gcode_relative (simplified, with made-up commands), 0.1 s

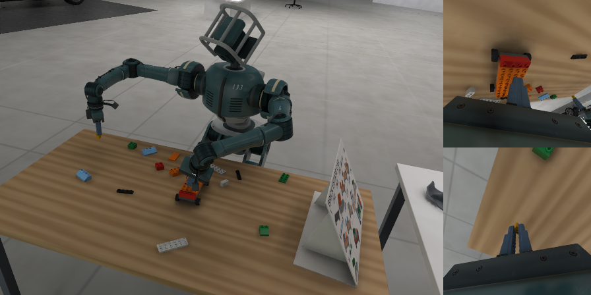R 377 -509 62, 0 0 -100, 64 77 0, 8. L 530 66 85, -28 -40 -87, 25 -91 34, 0. Base. Camera 1407 548 828, -80 -33 -50, -42 90 7

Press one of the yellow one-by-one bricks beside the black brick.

T1 G91 G1 X1.0 Y25.6 Z6.2 A0.0 B0.0 C0.0 S0.2
T2 G91 G1 X-0.8 Y0.0 Z-4.4 A0.0 B0.0 C0.0 S0.6
